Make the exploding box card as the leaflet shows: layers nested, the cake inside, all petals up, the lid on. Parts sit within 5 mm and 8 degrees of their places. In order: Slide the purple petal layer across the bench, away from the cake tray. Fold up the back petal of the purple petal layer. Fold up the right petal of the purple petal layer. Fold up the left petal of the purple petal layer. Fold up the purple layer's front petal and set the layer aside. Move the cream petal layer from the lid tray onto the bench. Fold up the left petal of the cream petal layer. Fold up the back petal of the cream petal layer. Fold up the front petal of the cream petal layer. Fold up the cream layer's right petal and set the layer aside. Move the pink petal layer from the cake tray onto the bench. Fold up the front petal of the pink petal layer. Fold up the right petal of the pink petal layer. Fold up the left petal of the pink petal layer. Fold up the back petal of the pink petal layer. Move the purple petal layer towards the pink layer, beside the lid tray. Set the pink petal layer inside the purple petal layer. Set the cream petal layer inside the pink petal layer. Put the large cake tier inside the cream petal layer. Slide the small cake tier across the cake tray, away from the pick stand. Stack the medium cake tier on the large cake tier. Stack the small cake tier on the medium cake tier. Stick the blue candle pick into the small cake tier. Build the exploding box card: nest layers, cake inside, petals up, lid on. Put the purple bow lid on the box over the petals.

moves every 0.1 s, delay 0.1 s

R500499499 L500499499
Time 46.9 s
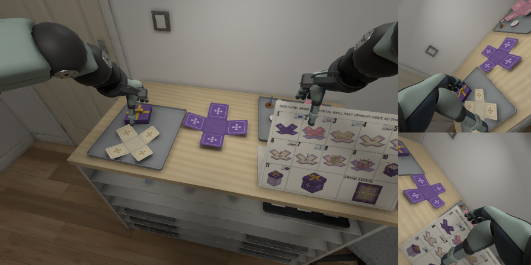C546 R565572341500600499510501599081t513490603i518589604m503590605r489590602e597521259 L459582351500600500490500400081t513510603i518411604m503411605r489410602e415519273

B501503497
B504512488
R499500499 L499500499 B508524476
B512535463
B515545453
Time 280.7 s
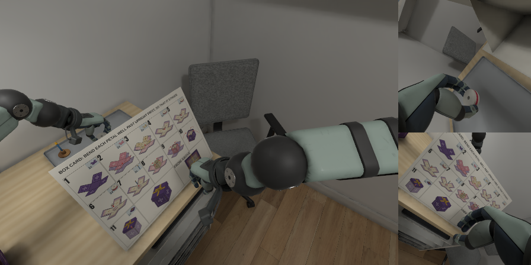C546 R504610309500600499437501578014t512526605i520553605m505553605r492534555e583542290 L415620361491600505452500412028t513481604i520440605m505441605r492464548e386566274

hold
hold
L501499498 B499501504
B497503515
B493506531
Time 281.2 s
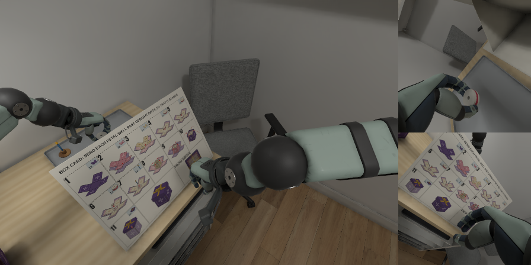C546 R504610308500600499437500578014t512526605i520553605m505553605r492534555e582542289 L415620361490599505452500412028t513481604i520440605m505441605r492464548e386566274

B490508546
B487511559
B485512568
B483513573
B483513573
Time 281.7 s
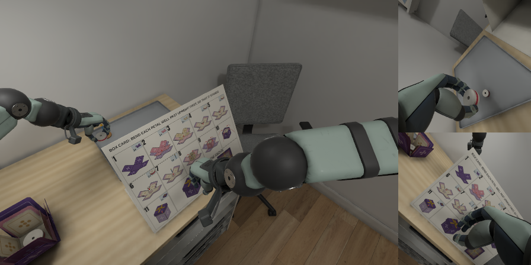C546 R504610308500600499437501578014t512526605i520553605m505553605r492534555e583541289 L415620361491599505452500412028t513481604i520440605m505441605r492464548e387566274

B484513569
B487511560
B489509550
B492506536
B496503519
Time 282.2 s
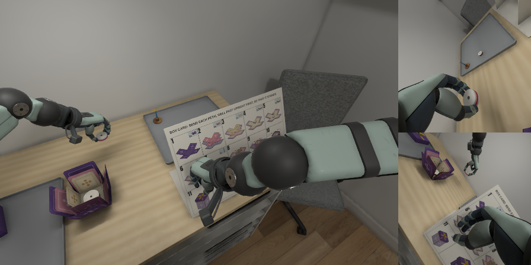C546 R504610309500600499437501578014t512526605i520553605m505553605r492534555e584542290 L416620361491599505452500412028t513481604i520440605m505441605r492464548e387566275

hold
hold
hold
hold
hold
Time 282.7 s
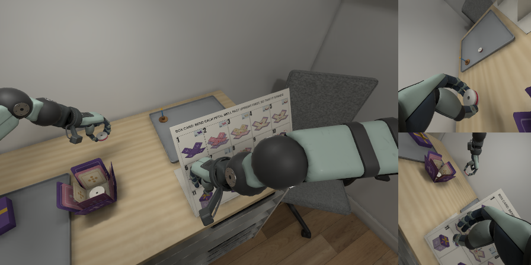C546 R504610308500600499437501578014t512526605i520553605m505553605r492534555e583542289 L415620361491599505452500412028t513481604i520440605m505441605r492464548e386566274

hold
hold
hold
R494499502 L501499488500499500500
R483497503500501500500 L501500474500498500500
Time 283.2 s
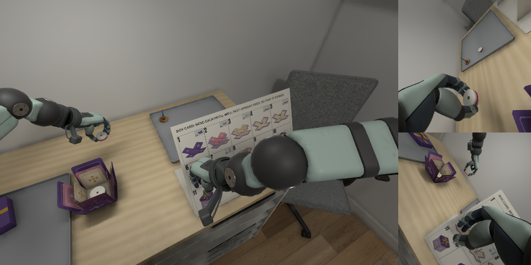C546 R503610309500600499437500578014t512526605i520553605m505553605r492534555e582542290 L415620360491599505452500412028t513481604i520440605m505441605r492464548e385567273

R468494500500502500500 L499501455500496500500
R457493497500502500500 L499502442500495500500
R452495498500503500500e449495508 L500501435500494500500
R454499504501503500500 L501501437500494500500
R460508517500503501500 L502501451500495500500
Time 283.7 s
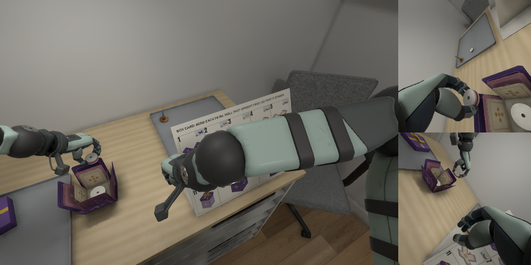C546 R480609311501600499441501581014t512526605i520553605m505553605r492534555e560538293 L416621330490599505461501408028t513481604i520440605m505441605r492464548e379575252

R466515531500502501500 L503501466
R470520540500502501500 L503500483499499501500
R471521542 L501500494
R470521542501501500500
R472520539501502500500
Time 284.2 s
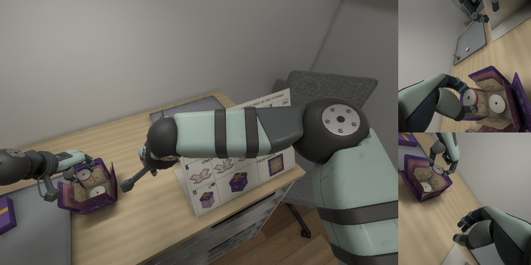C546 R463619331500600499443501582014t512526605i520553605m505553605r492534555e542547295 L416621323489599504463500407028t513481604i520440605m505441605r492464548e378578244

R478515529
R486510519
R495504509
hold
R501499499
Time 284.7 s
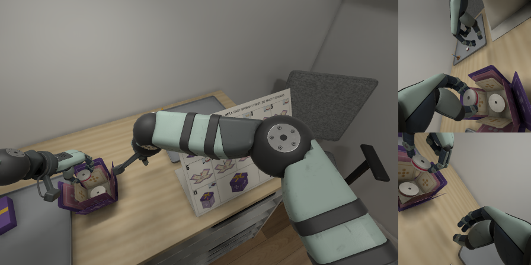C546 R458623338500600499444501583014t512526605i520553605m505553605r492534555e533553295 L416621323490599504463500407028t513481604i520440605m505441605r492464548e378578245

hold
L501500499
R501499499 L501506498
L502513498
L502522498500500499500
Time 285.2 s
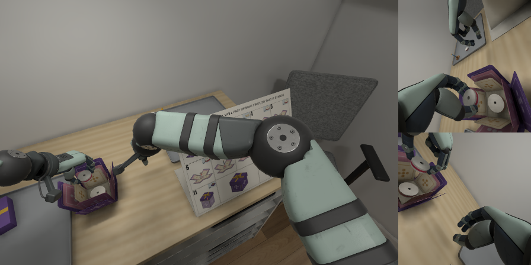C546 R458623339500600500444500583014t512526605i520553605m505553605r492534555e533553295 L416624323490599504463499407028t513481604i520440605m505441605r492464548e378579244

L501529498
L500533498
L500533499
L501528499
L501523499
